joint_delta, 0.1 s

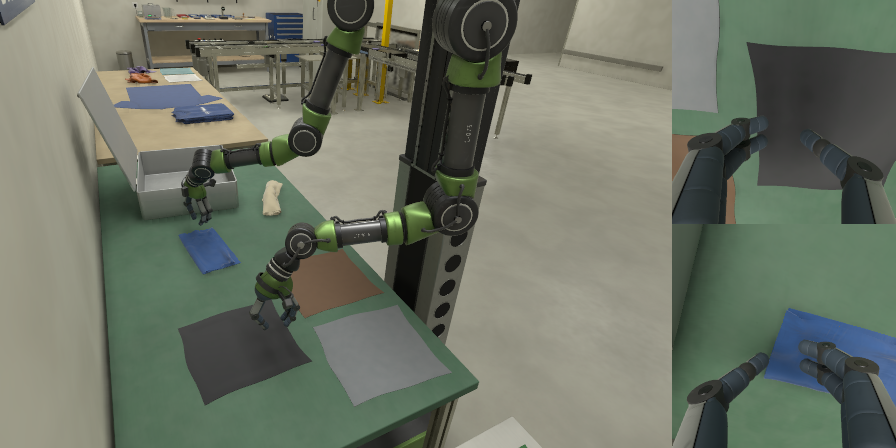R joints 30 12 66 -28 -46 -134, 493 -506 64, 0 0 -100, -46 89 0, 32, tips 0 -25 146, 12 24 146, -12 24 146. L joints -23 -10 92 -20 -45 -148, 431 98 72, 0 0 -100, 100 -2 0, 34, tips 0 26 145, 12 -25 146, -12 -25 147. Torso joints 816. Base. Camera 682 833 817, -42 -75 -51, -88 46 4

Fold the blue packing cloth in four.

R479523448418464664499t500501500i500500500m500499500 L500500500500500500501t500501500i500500500m500500500 B500500500
